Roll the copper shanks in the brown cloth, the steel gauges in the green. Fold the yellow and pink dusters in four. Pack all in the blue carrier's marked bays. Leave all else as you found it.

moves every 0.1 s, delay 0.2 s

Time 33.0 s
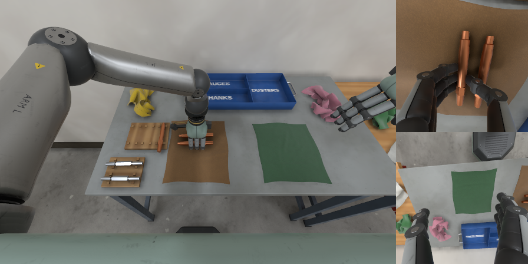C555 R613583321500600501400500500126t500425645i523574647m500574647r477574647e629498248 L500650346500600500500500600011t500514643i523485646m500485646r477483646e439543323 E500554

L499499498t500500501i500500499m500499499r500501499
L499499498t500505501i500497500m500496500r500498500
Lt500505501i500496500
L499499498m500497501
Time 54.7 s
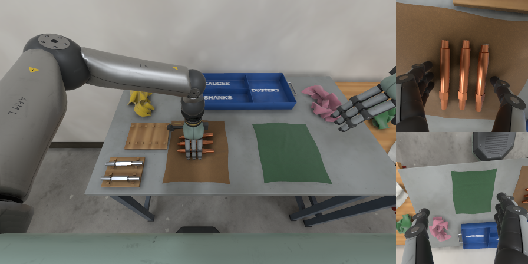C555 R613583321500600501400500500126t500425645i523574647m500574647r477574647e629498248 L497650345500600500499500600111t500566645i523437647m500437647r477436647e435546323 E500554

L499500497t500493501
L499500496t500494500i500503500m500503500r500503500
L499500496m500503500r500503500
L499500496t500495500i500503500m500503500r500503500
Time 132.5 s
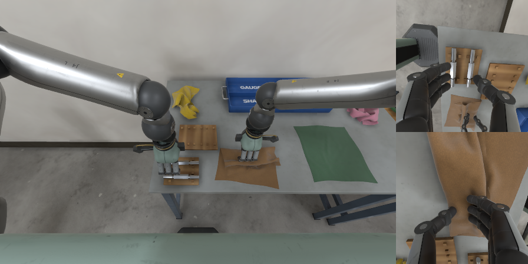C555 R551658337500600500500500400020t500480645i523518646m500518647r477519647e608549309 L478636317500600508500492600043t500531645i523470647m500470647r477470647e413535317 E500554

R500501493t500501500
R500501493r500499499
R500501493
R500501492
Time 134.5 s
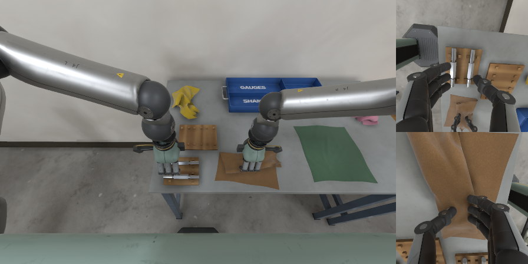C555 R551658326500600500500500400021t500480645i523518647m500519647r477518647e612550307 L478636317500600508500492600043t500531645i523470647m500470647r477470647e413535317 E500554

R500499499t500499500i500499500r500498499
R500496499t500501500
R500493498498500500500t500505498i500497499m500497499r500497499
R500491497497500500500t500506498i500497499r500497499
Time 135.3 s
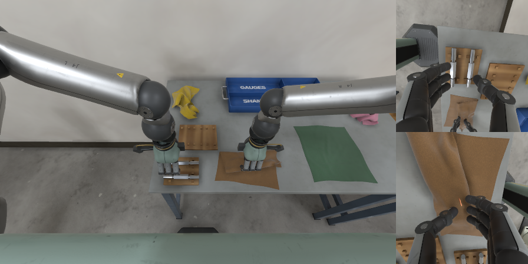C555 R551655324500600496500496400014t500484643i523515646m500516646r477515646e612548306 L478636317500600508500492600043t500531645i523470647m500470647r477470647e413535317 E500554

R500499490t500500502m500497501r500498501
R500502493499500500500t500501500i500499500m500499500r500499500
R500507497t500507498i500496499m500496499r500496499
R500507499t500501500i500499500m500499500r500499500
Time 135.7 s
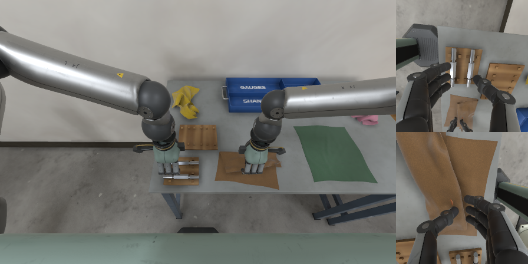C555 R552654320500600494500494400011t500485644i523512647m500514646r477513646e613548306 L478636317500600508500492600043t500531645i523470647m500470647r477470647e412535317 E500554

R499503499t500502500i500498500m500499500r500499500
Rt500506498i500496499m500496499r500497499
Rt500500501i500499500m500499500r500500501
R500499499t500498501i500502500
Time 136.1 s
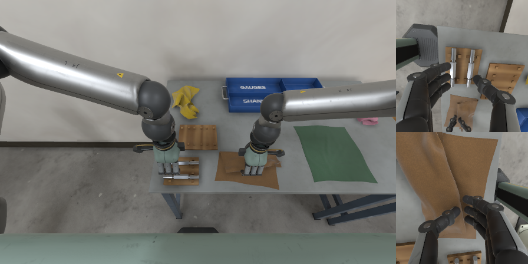C555 R552657319500600493500493400006t500488644i523510646m500512646r477511646e613550306 L478636317500600508500492600043t500531645i523470647m500470647r477470647e412535317 E500554

Rm500502501
R500500499
R500501499
R500502499
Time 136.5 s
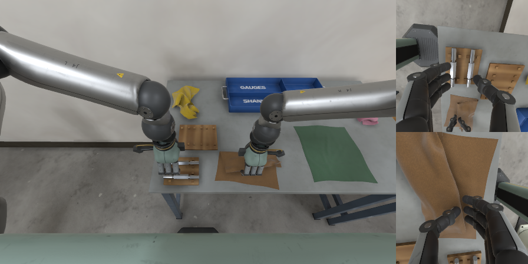C555 R552657319500600493500493400005t500488644i523510646m500511646r477511647e613550306 L478636317500600508500492600043t500531645i523470647m500470647r477470647e413535317 E500554

hold
R499501499
hold
R499501499
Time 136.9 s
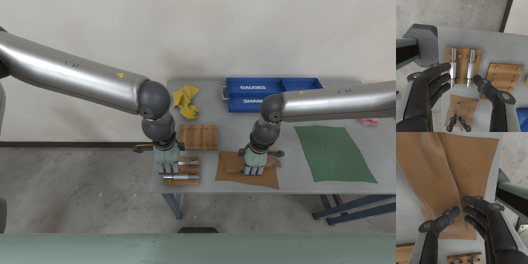C555 R552658319500600493500493400007t500487645i523511646m500512647r477511647e613550306 L478636317500600508500492600043t500531645i523470647m500470647r477470647e413535317 E500554

hold
hold
R500500499
Rt500499501
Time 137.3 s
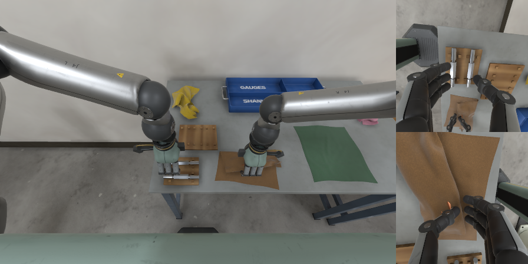C555 R552658320500600493500493400007t500487644i523511646m500512647r477511647e613551306 L478636317500600508500492600043t500531645i523470647m500470647r477470647e413535317 E500554

hold
R500500502
R500500505
R499500506
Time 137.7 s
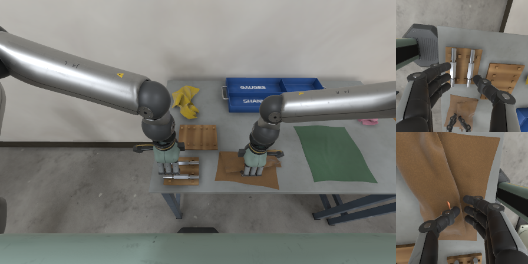C555 R552658319500600493500493400007t500487645i523511646m500512647r477511647e613551306 L478636317500600508500492600043t500531645i523470647m500470647r477470647e413535317 E500554

R499501506
R499501506t500498501
R500500506
R500500506
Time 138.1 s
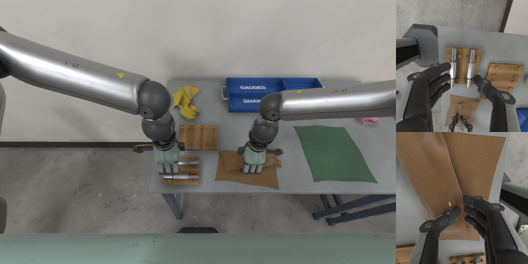C555 R552659322500600493500493400006t500488645i523511646m500512647r477511647e612551307 L478636317500600508500492600043t500531645i523470647m500470647r477470647e413535317 E500554

R500501506t500498501
R499501506
R499500506t500497501
R500500506
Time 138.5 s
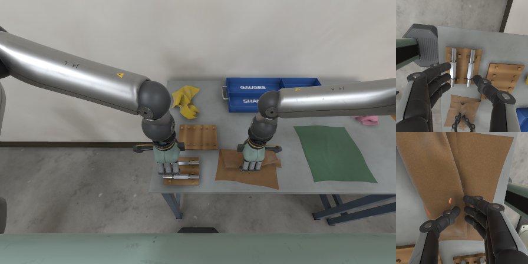C555 R552659325500600493500493400006t500488645i523511646m500512647r477511647e611551307 L478636317500600508500492600043t500531645i523470647m500470647r477470647e413535317 E500554

R500501506t500496501
R500501506
R500501507t500495501
R500501507
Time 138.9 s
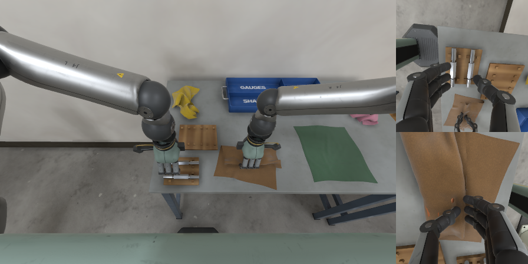C555 R552659328500600493500493400005t500489645i523511646m500512647r477511647e610551308 L478636317500600508500492600043t500531645i523470647m500470647r477470647e413535317 E500554

R500501506t500494501
R500501506t500494502
R500501506
R500500506
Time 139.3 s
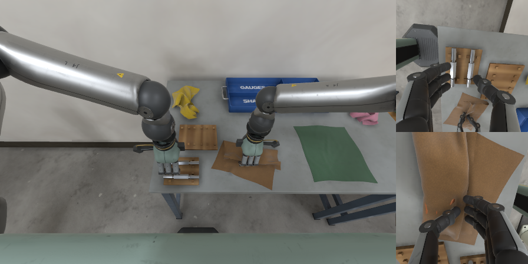C555 R552660331500600493500493400006t500488644i523511646m500512647r477511647e609551309 L478636317500600508500492600043t500531645i523470647m500470647r477470647e413535317 E500554

R500500506t500495502
R499501506
R499501506
R500500507
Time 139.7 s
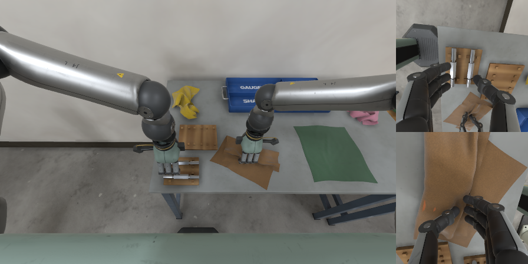C555 R552660334500600493500493400007t500486645i523511646m500512647r477511647e608552309 L478636317500600508500492600043t500531645i523470647m500470647r477470647e413535317 E500554

R500500506
R500501506
R500501506t500497501
R500500506
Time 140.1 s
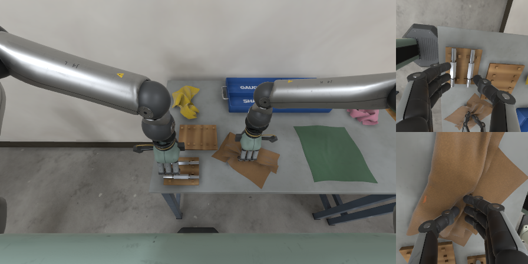C555 R552660337500600493500493400008t500486645i523511646m500512647r477511647e607552310 L478636317500600508500492600043t500531645i523470647m500470647r477470647e413535317 E500554

R500500506
R500501506t500498501
R500501505
R500500503
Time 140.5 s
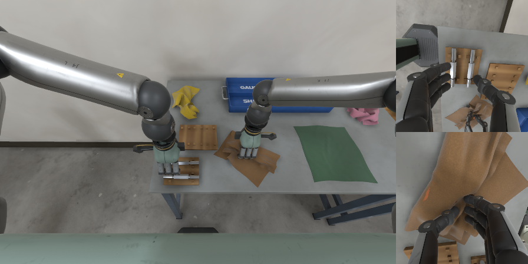C555 R552660340500600493500493400008t500486645i523512646m500512647r477511647e605552311 L478636317500600508500492600043t500531645i523470647m500470647r477470647e413535317 E500554

Ri500499500
Rt500499500
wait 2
R500500499t500500501
hold
R500501499i500498500
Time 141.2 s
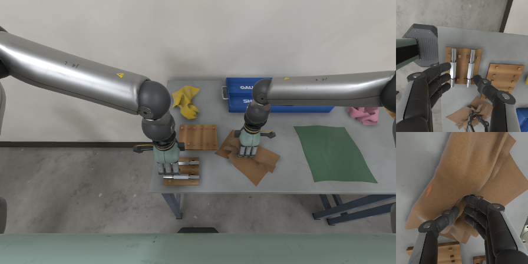C555 R552661341500600493500493400008t500486645i523512647m500512647r477511647e605552311 L478636317500600508500492600043t500531645i523470647m500470647r477470647e413535317 E500554

Rt500499500
Rt500500499
hold
R500501499
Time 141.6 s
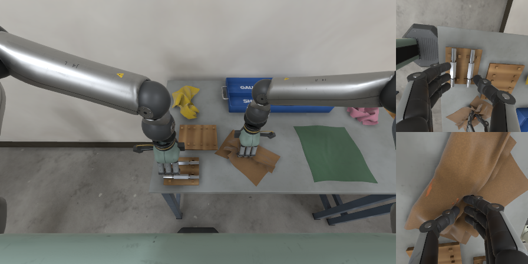C555 R552661341500600493500493400007t500487645i523511647m500512647r477511647e605552311 L478636317500600508500492600043t500531645i523470647m500470647r477470647e413535317 E500554

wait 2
Ri500499499
Rt500499501
R500500497
R500500494
R500500492
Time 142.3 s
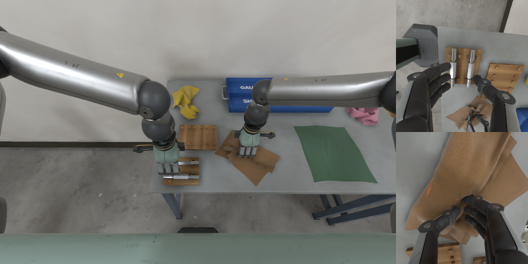C555 R552661341500600493500493400007t500487645i523511647m500512647r477511647e604553311 L478636317500600508500492600043t500531645i523470647m500470647r477470647e413535317 E500554

R500501491
R500501491i500501500
R500500491
R500501491t500501500
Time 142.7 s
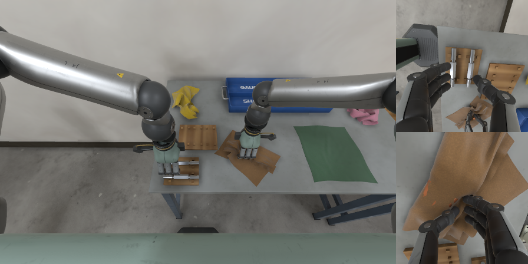C555 R552661339500600494500494400008t500486645i523510646m500512647r477511647e606553310 L478636317500600508500492600043t500531645i523470647m500470647r477470647e413535317 E500554

R499501490
R499500490t500502499
R499501490
R500501491
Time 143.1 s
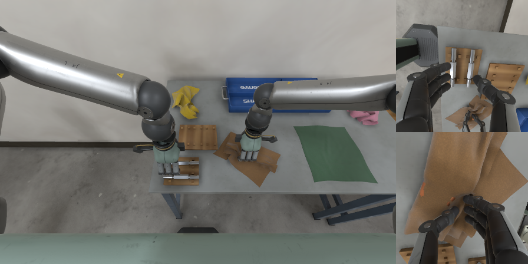C555 R552661336500600494500494400008t500485646i523511646m500512647r477511647e607553310 L478636317500600508500492600043t500531645i523470647m500470647r477470647e413535317 E500554

R500500491
R499500491
R499500491t500502500
R499500491
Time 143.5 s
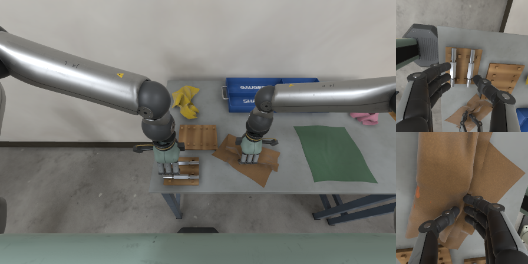C555 R552661333500600493500493400007t500486645i523511646m500512647r477511647e608553309 L478636317500600508500492600043t500531645i523470647m500470647r477470647e413535317 E500554

R500500491
R500501491
R500500492
R500500493t500501499
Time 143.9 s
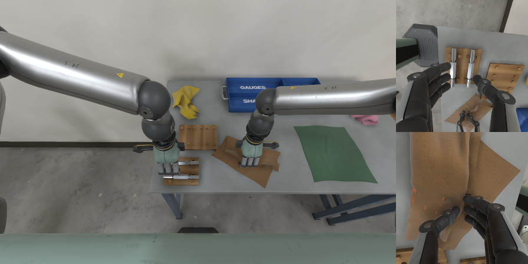C555 R552661330500600493500493400007t500487645i523511646m500512647r477511647e609553308 L478636317500600508500492600043t500531645i523470647m500470647r477470647e413535317 E500554

hold
hold
R499500498
hold
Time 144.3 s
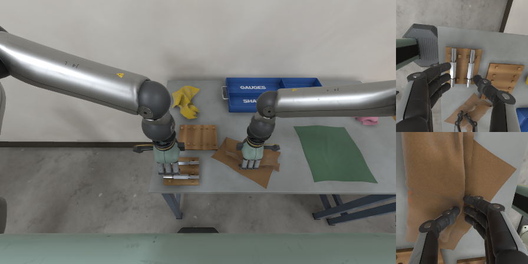C555 R552661328500600493500493400007t500487645i523511646m500512647r477511647e610553308 L478636317500600508500492600043t500531645i523470647m500470647r477470647e413535317 E500554

R500495499t500501500i500501501r500501500
R500489499t500501500
R500484500t500498500i500502500m500502500r500502499
R500482501500501499500
R502480504501504499500t500497501i500502500m500502500r500502500
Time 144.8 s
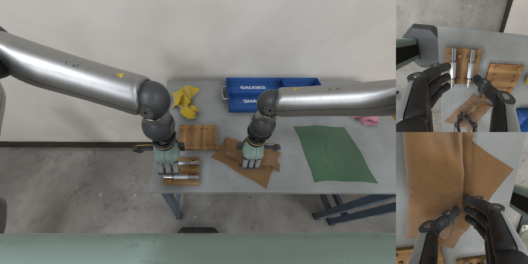C555 R552659327500600493500493400006t500488644i523512647m500512647r477512647e611552307 L478636317500600508500492600043t500531645i523470647m500470647r477470647e413535317 E500554

R505481506501508500500
R508481509502512500500t500497500i500502500m500502500r500502500
R509482511503515499500m500502500r500502500
R510483512503516499500t500497500i500503500m500503500r500503500
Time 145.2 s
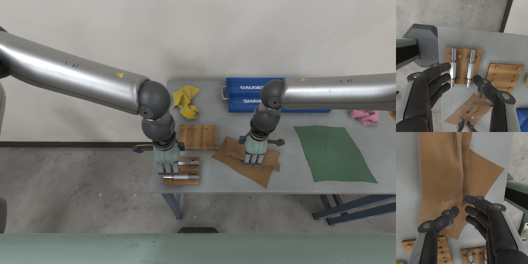C555 R553651329500600494493494400011t500485645i523514647m500514647r477514647e613548306 L478636317500600508500492600043t500531645i523470647m500470647r477470647e413535317 E500554

R509485511503515499500i500502500
R508488509502512499500t500497500i500503500m500503500r500503500e504491497
R505491507502509500500m500502500e499490499
R503495504501506500500r500501500e499493500
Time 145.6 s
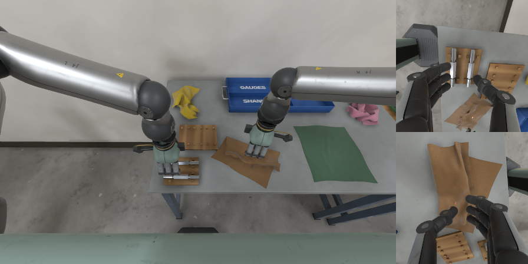C555 R557644335500600498471498404016t500483645i523516647m500516647r477516647e616545303 L478636317500600508500492600043t500531645i523470647m500470647r477470647e412535317 E500554

hold
hold
hold
R499499499
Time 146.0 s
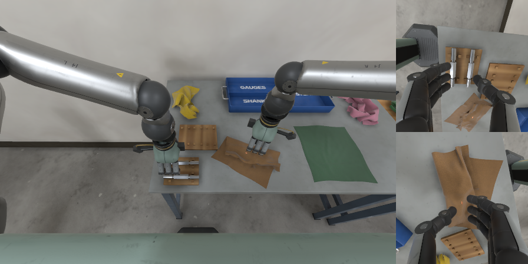C555 R559642337500600500462500407020t500480645i523518647m500518647r477518647e617542302 L478636317500600508500492600043t500531645i523470647m500470647r477470647e412535317 E500554

R498501498t500501500i500499500m500499500r500499500
R496504498499499500500t500505498i500498499m500497499r500497499
R492509497t500503500i500497500m500497500r500497500
R489514497498499500500t500504499i500498500m500498500
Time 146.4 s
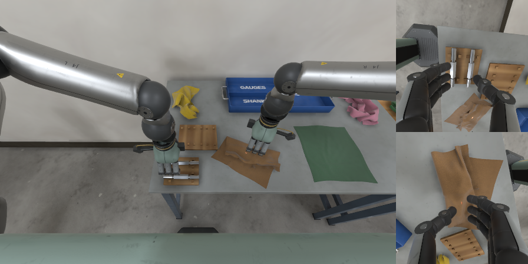C555 R559643337500600499463499407019t500481645i523518647m500518647r477518647e616542302 L478636317500600508500492600043t500531645i523470647m500470647r477470647e412535317 E500554

R487517496497499500500t500509497i500495499m500495499r500496499
R487518496497498500500t500501501i500498500m500498500r500498500
R489515496498498500500t500500501m500499500r500499500
R492511497498499500500t500503499i500498499m500497499r500497499
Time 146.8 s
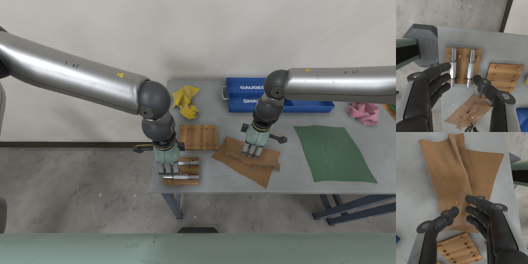C555 R554649336500600496464496407009t500487643i523514646m500514646r477514646e612546306 L478636317500600508500492600043t500531645i523470647m500470647r477470647e413535317 E500554

R494506497t500499501i500500501m500499501r500500501
R497502498t500501500i500500501m500499500r500500501
Rt500507498i500496499m500497499r500497499
Rt500500501i500499500m500499500r500499500
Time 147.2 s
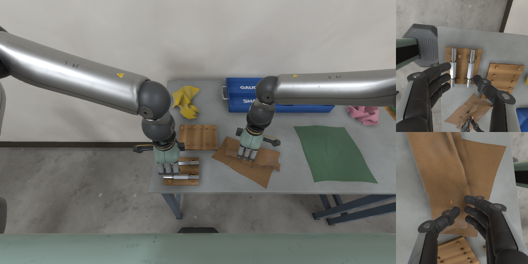C555 R551654335500600493466493406008t500487644i523513646m500512646r477513646e608549309 L478636317500600508500492600043t500531645i523470647m500470647r477470647e413535317 E500554

Rt500501500i500498500m500498500r500498500
Rt500497502i500500501m500501501r500500501
Rt500498501
R500500499
hold
R500502499
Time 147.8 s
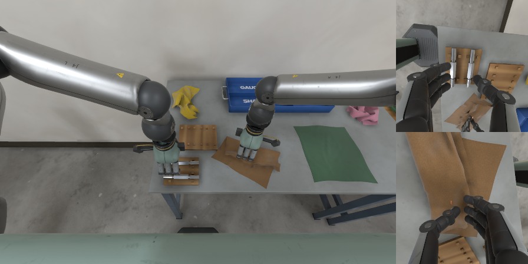C555 R551654335500600493466493406006t500488645i523512647m500511647r477511647e608549309 L478636317500600508500492600043t500531645i523470647m500470647r477470647e413535317 E500554

R500503499
R500503499
R500504499
R499504499
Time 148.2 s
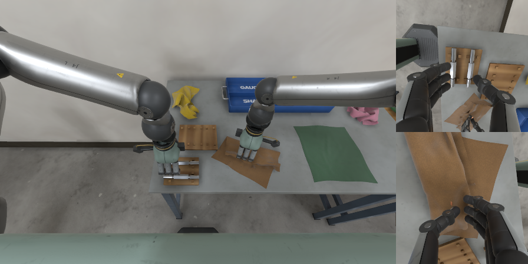C555 R551655335500600493466493406006t500487645i523512647m500511647r477511647e608550309 L478636317500600508500492600043t500531645i523470647m500470647r477470647e413535317 E500554

R499504499
R500504499
R500503499
R500501499
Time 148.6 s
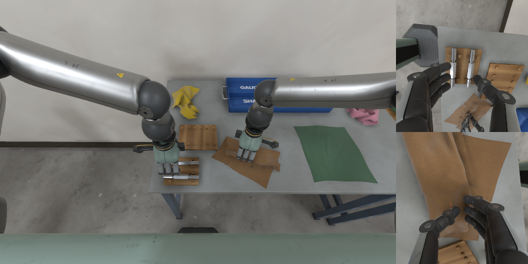C555 R551657335500600493466493406006t500487645i523512647m500511647r477511647e608551309 L478636317500600508500492600043t500531645i523470647m500470647r477470647e413535317 E500554

R500501499
hold
hold
hold
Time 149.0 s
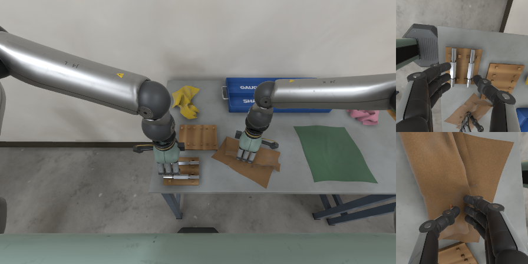C555 R551659335500600493466493406006t500487645i523512647m500511647r477511647e608552309 L478636317500600508500492600043t500531645i523470647m500470647r477470647e413535317 E500554

R500498500
R500498502
R500498504500501499500
R501498505
R501498506501501500500
R502499505501502500500t500498501
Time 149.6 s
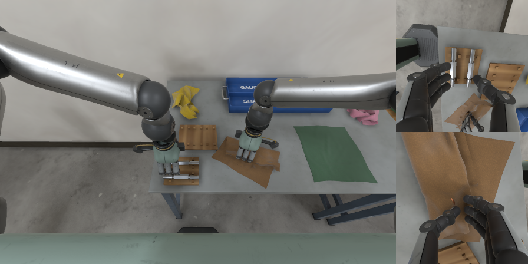C555 R551658336500600493465493407006t500488645i523512647m500511647r477511647e607552310 L478636317500600508500492600043t500531645i523470647m500470647r477470647e413535317 E500554

R503499505t500497501
R502500505500501500500t500496501
R502500505500502500500
R502500505500502500500t500495502
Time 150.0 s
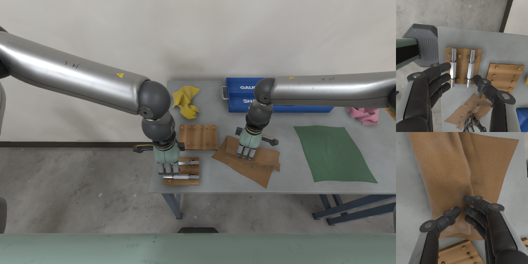C555 R552658339500600494463494407004t500489644i523512647m500511647r477511647e607551310 L478636317500600508500492600043t500531645i523470647m500470647r477470647e413535317 E500554

R503500505500502500500
R503500505500502500500t500494502
R503501505500502500500t500494502
R503501505500502500500
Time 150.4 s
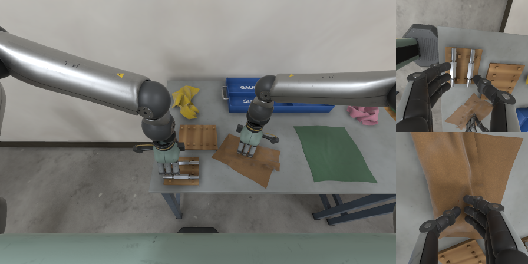C555 R553657341500600493461494408005t500489644i523512647m500511647r477511647e607551310 L478636317500600508500492600043t500531645i523470647m500470647r477470647e413535317 E500554

R503501505500502500500
R502499505500502500500t500501500
R502499505t500501500
R503499505500502500500t500501500
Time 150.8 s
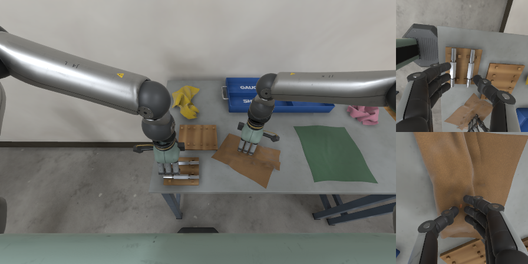C555 R555658344500600493458494410008t500485645i523512647m500511647r477511647e606552310 L478636317500600508500492600043t500531645i523470647m500470647r477470647e413535317 E500554

R503500504
R503500504500502499500
R502500503
R502500503500501500500
